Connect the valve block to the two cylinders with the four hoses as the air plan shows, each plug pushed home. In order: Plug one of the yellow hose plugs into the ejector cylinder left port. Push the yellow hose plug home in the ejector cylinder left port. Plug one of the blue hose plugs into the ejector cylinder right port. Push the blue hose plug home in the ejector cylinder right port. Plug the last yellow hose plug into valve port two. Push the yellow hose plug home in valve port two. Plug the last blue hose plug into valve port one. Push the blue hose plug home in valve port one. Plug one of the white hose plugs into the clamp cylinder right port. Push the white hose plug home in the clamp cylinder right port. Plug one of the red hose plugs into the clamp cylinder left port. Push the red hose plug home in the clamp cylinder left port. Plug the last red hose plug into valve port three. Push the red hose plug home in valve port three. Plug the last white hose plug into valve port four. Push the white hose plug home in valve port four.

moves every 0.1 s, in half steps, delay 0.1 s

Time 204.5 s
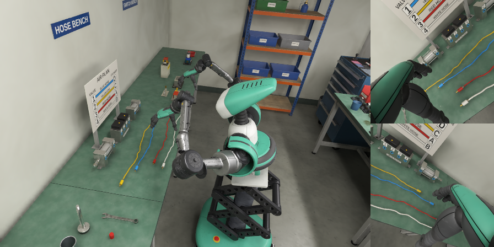C534 R515669612500600500404500529096t515488623i521606624m504606625r487607622l472604602e601671634 L486677506501600500596499471096t515512623i521394624m504394625r487393622l472396602e513659419

hold
R500496500 L502496501
R503486499e498494499 L503488499e495500504
R503476499e498484499 L503476499e495496504
R503466499e502472496 L504466497e497486505
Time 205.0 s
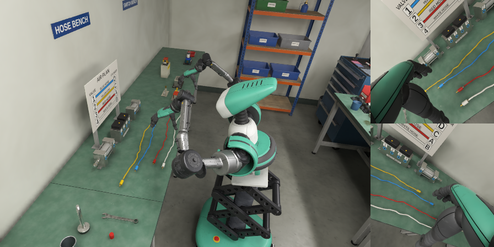C534 R515667612500600500404500529096t515488623i521606624m504606625r487607622l472604602e601670634 L486675506501600500596499471096t515512623i521394624m504394625r487393622l472396602e513659419

R505460498502500501500e502466496 L503460499499500502500e502476505
R504454497e498464495 L503454499e501472507
R502452501e496462495 L501452498e503472508
R500460500e500464496 L500462500e504472505
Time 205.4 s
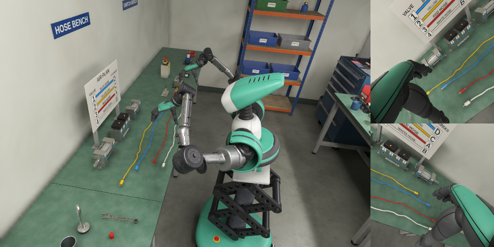C534 R516658611499600500404499529096t515488623i521606624m504606625r487607622l472604602e600664633 L487665506500600500596500470096t515512623i521394624m504394625r487393622l472396602e513655421

R500468500e504468497 L500470500e505474503
R500470500e505468496 L500468500e504472502
R500462500e505462496 L500462500502500501500e508468502
R500466500e505464496 L500466500e507470499
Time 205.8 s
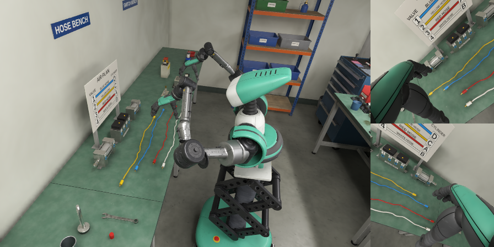C534 R516650612499600500404499529096t515488623i521606624m504606625r487607622l472604602e600656632 L487658506500600500596500470096t515512623i521394624m504394625r487393622l472396602e514648422

R501470498e504470497 L501472498e506474501
R498468499e502470496 L500468500e505472503
R500468500e502468496 L500468500e504472505
R500470500e504470497 L500470500e505474503
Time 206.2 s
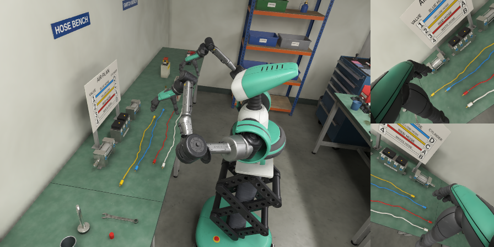C534 R516643611499600500404499529096t515488623i521606624m504606625r487607622l472604602e601648632 L487651506500600500596500471096t515512623i521394624m504394625r487393622l472396602e515642422

R500470500e504470497 L500470500e505474503
R500468500e504470497 L500470500e504472505
R500470500e504470497 L500470500e505472503
R500470500e504470497 L500470500e505472503
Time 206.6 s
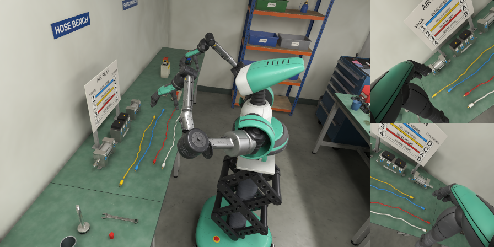C534 R516636612499600500404499529096t515488623i521606624m504606625r487607622l472604602e601642631 L487644506500600500596500470096t515512623i521394624m504394625r487393622l472396602e516637423

R500470500e502470496 L500470500e503472504
R500466500e502468496 L500466500e502472505
R500466500e504466497 L500466500e504470505
R500468500e504466497 L500468500e505470503
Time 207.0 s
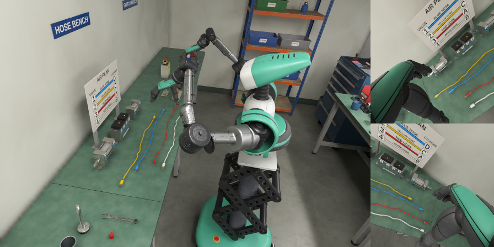C534 R516629612499600500404499529096t515488623i521606624m504606625r487607622l472604602e601635630 L487637506500600500596500471096t515512623i521394624m504394625r487393622l472396602e517631423

R500466500e502466496 L500468500498500499500e503468504
R500462500e500464496 L500462500e502466505
R500462500e502462496 L498462499e504466502
R500462500e502460496 L498462499e503468504
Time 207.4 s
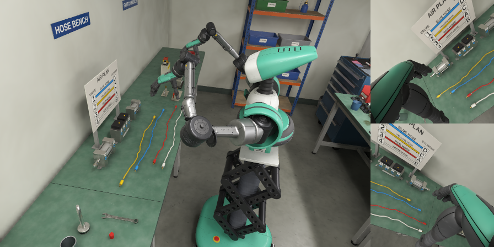C534 R516622612499600500404499529096t515488623i521606624m504606625r487607622l472604602e602627629 L487630506500600500596500470096t515512623i521394624m504394625r487393622l472396602e518624424

R498462499e502460496 L500462500e503468504
R497464501e499464497 L500464500e502472505
R499466502e499464497 L500464500e502472505
R500464500e499462497 L500462500e502470505
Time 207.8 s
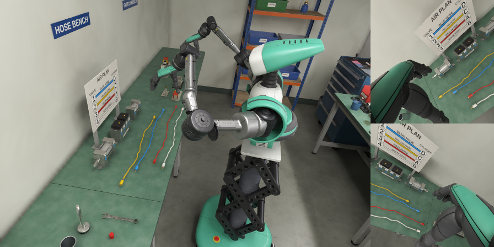C534 R515614612499600500404499529096t515488623i521606624m504606625r487607622l472604602e602619629 L486622506500600500596500470096t515512623i521394624m504394625r487393622l472396602e519617425

R500464500e499464497 L500466500e499474506
R500464500e499464497 L500466500e500474504
R500470500498500499500e501466498 L498472499e500476504
R500482500e503474499 L498480499e497484505
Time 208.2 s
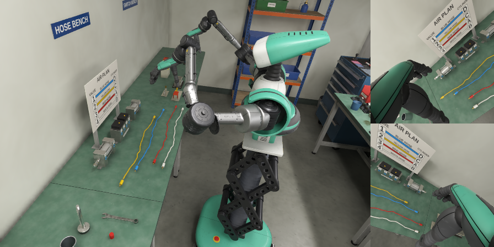C534 R515606612499600500404499529096t515488623i521606624m504606625r487607622l472604602e602611628 L486614506500600500596500471096t515512623i521394624m504394625r487393622l472396602e519611426

R498490499e500486500 L499490502e498498508
Le497508505
L500500500
hold
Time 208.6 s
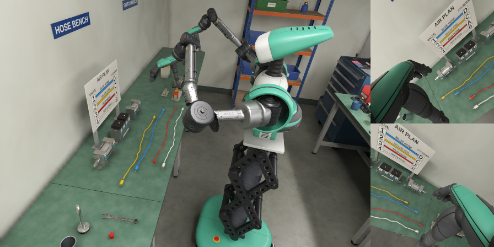C534 R515605612500600499404500529096t515488623i521606624m504606625r487607622l472604602e602608628 L486613506500600500596500471096t515512623i521394624m504394625r487393622l472396602e519610427

hold
hold
R502498501 B501499498
B504496494
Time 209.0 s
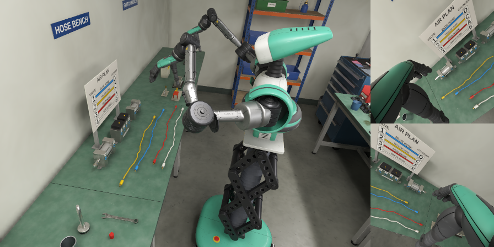C534 R515605612500600499404500529096t515488623i521606624m504606625r487607622l472604602e602608628 L486613506500600500596500470096t515512623i521394624m504394625r487393622l472396602e519610427

B509492487
B514488480
B518484473
B522479467
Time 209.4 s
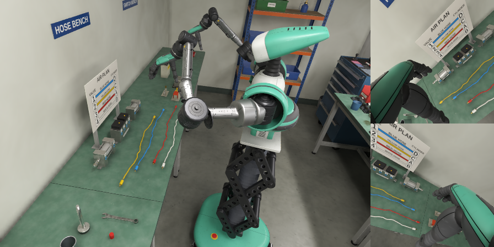C534 R518604620500600500406500533096t515488623i521606624m504606625r487607622l472604602e604608632 L484612516500600500594500466096t515512623i521394624m504394625r487393622l472396602e514610434

B526475461
R500500504500500500500 B529472455
B532470451
B534467447
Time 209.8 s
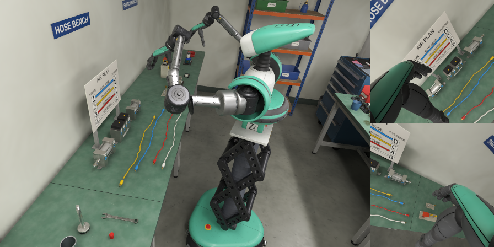C534 R524605645500600500411500545096t515488623i521606624m504606625r487607622l472604602e612608644 L478612545500600500589500455096t515512623i521394624m504394625r487393622l472396602e499610458

B536465444
B538463441
B539462439
R504498502 B539461438
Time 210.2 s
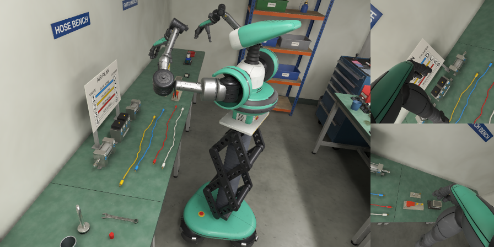C534 R539605676500600500419500559096t515488623i521606624m504606625r487607622l472604602e625608661 L477613586500600500580500440096t515512623i521394624m504394625r487393622l472396602e483610496

B539461439
B539462440
B538463441
B537464443
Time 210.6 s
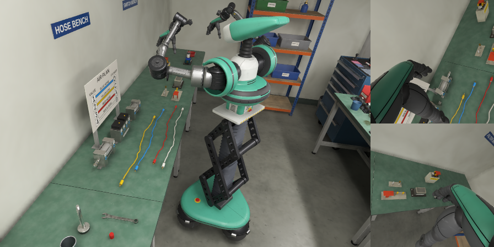C534 R562605707500600500432500573096t515488623i521606624m504606625r487607622l472604602e643608676 L484613630500600500568500427096t515512623i521394624m504394625r487393622l472396602e474610540

B535466447
B532469451
B529473455
B525476460
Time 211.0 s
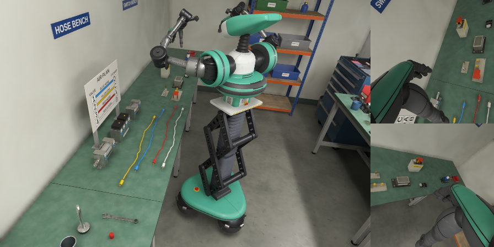C534 R584605730499600499444500583096t515488623i521606624m504606625r487607622l472604602e660608687 L496613666500600499556500417096t515512623i521394624m504394625r487393622l472396602e472610579

B522480466
B518483473
B514488480
B509492486
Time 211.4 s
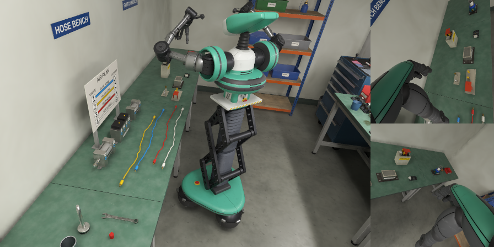C534 R600605741499600500452500588096t515488623i521606624m504606625r487607622l472604602e673608692 L506612686500600500548500412096t515512623i521394624m504394625r487393622l472396602e474610605

B505496493
hold
hold
hold
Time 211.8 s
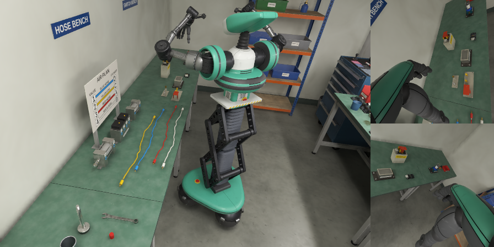C534 R603605743499600500453500588096t515488623i521606624m504606625r487607622l472604602e676608693 L508612690500600500546500411096t515512623i521394624m504394625r487393622l472396602e475610611

hold
L501500503498500499500
hold
hold
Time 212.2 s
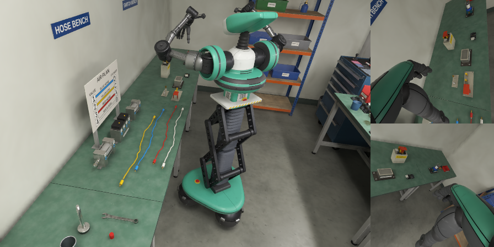C534 R603605743499600500453500588096t515488623i521606624m504606625r487607622l472604602e676608693 L508612689500600499546499411096t515512623i521394624m504394625r487393622l472396602e475610611

hold
hold
hold
Lr500504501
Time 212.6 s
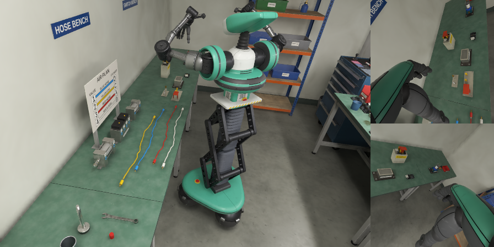C534 R603604743499600500453500588096t515488623i521606624m504606625r487607622l472604602e676608693 L508612689500600499546499411096t515512623i521394624m504394625r487393622l472396602e475610611

Li501500500m501500500r500524499l501512505
Li502500500m502500500r501558481l504543504
Li502500500r502559455l507562480
Lr503537450l506549456
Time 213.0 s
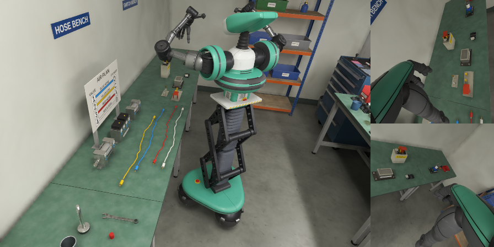C534 R603605743499600500453500588096t515488623i521606624m504606625r487607622l472604602e676608693 L508612689500600499546499411096t515512623i522395624m505394625r488438613l474426609e475610611

Lr501510468l503521458
Lr501501490
Lr500500498l500499492
L500500500r500500498l500499497
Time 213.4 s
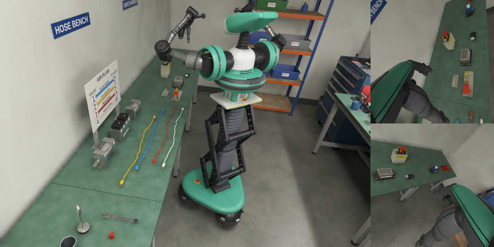C534 R603604743499600500453500588096t515488623i521606624m504606625r487607622l472604602e676608693 L508612689500600499546499411096t515512623i523394624m506394625r490460571l479461563e475610611

L493510501501496498500r500499495l500500497
L476532503502486496500r500500498
L456562507501476494500r500500498
L439592505502466492500
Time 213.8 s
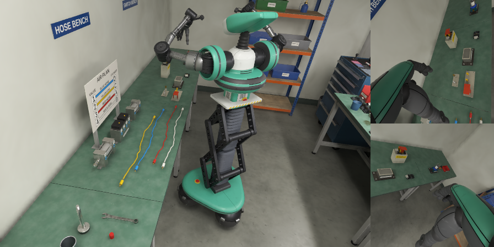C534 R603604743499600500453500588096t515488623i521606624m504606625r487607622l472604602e676608693 L504617690502600500552499415096t515512623i523394624m506394625r490460567l478461560e474612610

L423622496502458492500
L410646483503452495500e481554432
L406666463502448496500e482550417
L407678441503446499500
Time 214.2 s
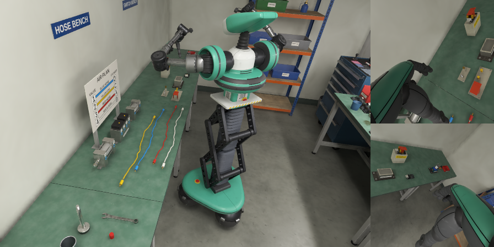C534 R603605743499600500453500588096t515488623i521606624m504606625r487607622l472604602e676608693 L488645688507600503577496436096t515512623i523394624m506394625r490460566l478461559e470623599

L414682418501448503500
L423676395502454505500
L437666378501460507500
L453646368498466508500
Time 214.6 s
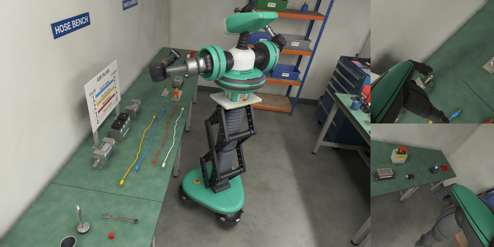C534 R603604743499600500453500588096t515488623i521606624m504606625r487607622l472604602e676608693 L470683670504600506595498467096t515512623i523394624m506394625r490460566l478461559e469632578

L467624368498472508500
L479600375499478506500
L488578388498484504500
L495556410496488503500
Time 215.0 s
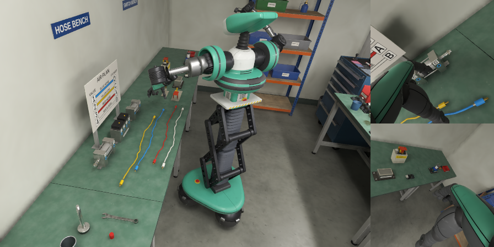C534 R603604743499600500453500588096t515488623i521606624m504606625r487607622l472604602e676608693 L463709642498600505599503486096t515512623i523394624m506394625r490460566l478461559e471630560

L499536436
L499518463497496501500
L501508485
hold
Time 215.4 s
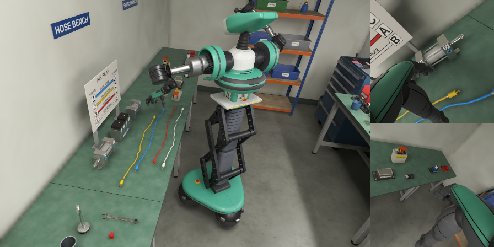C534 R603604743499600500453500588096t515488623i521606624m504606625r487607622l472604602e676608693 L463716630497600504600503491096t515512623i523394624m506394625r490460566l478461559e472626553

hold
L499498502
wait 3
L499498502
hold
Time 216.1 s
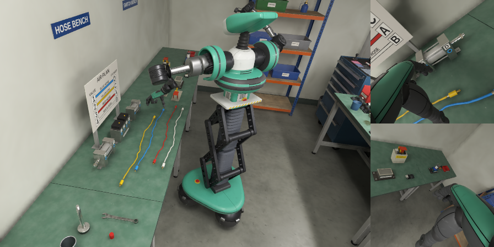C534 R603604743499600500453500588096t515488623i521606624m504606625r487607622l472604602e676608693 L463716630497600503600503491096t515512623i523394624m506394625r490460566l478461559e472626553

L500498500
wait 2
L497504501t500495501i500509501m500506500
L495508502t500489501i500514501m500511500
L495514502500502500500t500489501i501514500m500512500
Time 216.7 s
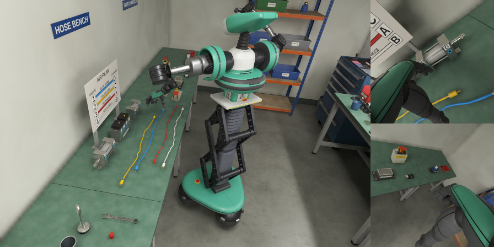C534 R603604743499600500453500588096t515488623i521606624m504606625r487607622l472604602e676608693 L462716630497600504600503491096t515511623i523397625m506395625r490460566l478461559e472626554

L495518502t500487500i501511500m500512500
L496520503500502500500t500488500i500512500m500512500
L497520501t500488500i500513500m500512500
L497520501500502500500t500487500i500512500m500512500
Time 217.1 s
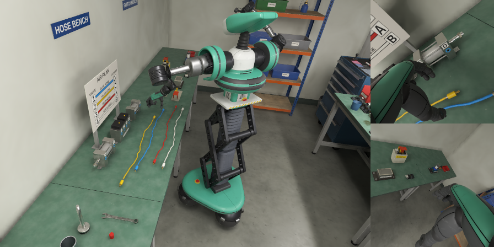C534 R603604743499600500453500588096t515488623i521606624m504606625r487607622l472604602e676608693 L461719631497600504599503490067t515495624i524415625m506411625r490460566l478461559e472628555

L496520500t500489500i500510500m500512500
L496520500500502500500t500490500i500505500m500511500
L497520501t500497500i500503500m500505500
L497520501500502500500t500497500m500503500
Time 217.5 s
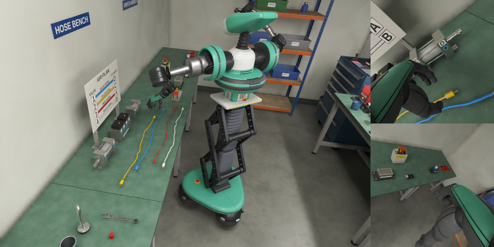C534 R603604743499600500453500588096t515488623i521606624m504606625r487607622l472604602e676608693 L460724631497600504599503489039t515481624i524428625m506426625r490460566l478461559e472630556

L497520501t500501500
L497520501500502500500t500490498i499505499m500506498r500499498l501499499
L497520501t500498500i500501500m500501500r500500499l501500500
L497520501502502501500t500493499i500503499m500503499
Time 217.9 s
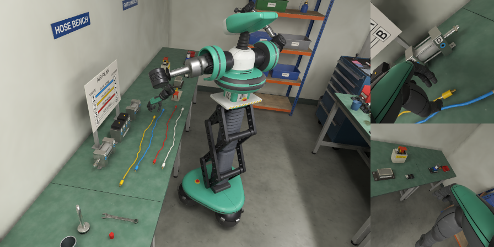C534 R603604743499600500453500588096t515488623i521606624m504606625r487607622l472604602e676608693 L460728631497600504599503487033t515478624i524430625m506430625r490460566l479461559e472632557

L496520503t500502501i500498501m501497501r500500501l500500501
L497520501501502498500
L497520501m500498501
L497520501500502500500
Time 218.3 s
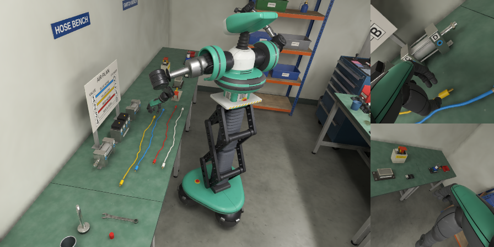C534 R603604743499600500453500588096t515488623i521606624m504606625r487607622l472604602e676608693 L459733632498600504599503486030t515475624i523430626m507430625r490460566l479461559e473635558

L497518501t500501500
L500514500
L500510500
hold
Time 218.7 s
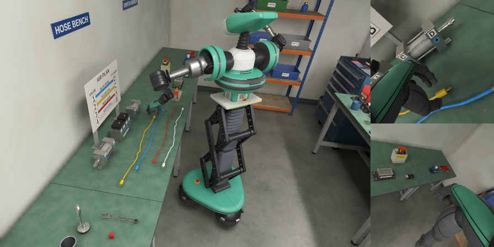C534 R603604743499600500453500588096t515488623i521606624m504606625r487607622l472604602e676608693 L459737632498600504599503485032t515476624i523430626m506430626r490460566l479461560e473637559

hold
hold
L500502500t500497499i500503499m500502499
L500506500t501487497i500508498m500506498r500500498l500500498
L499510502t500497499i500503499m500502499r500500499l501500500
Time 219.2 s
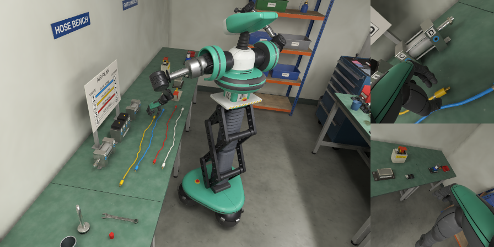C534 R603604743499600500453500588096t515488623i521606624m504606625r487607622l472604602e676608693 L459738632498600504599503485029t515475624i523432625m506431625r490460566l479461560e473637559

L499512502500498500500t501488497i499506498m500506498r500500498l500500499
L499510502t499505502i500497501m500498501r500500501l500500501
L500510500t500495499i500502500m500503500r500500499l500500499
L498510499t499507502i501496502m500497502r500500501l500500501
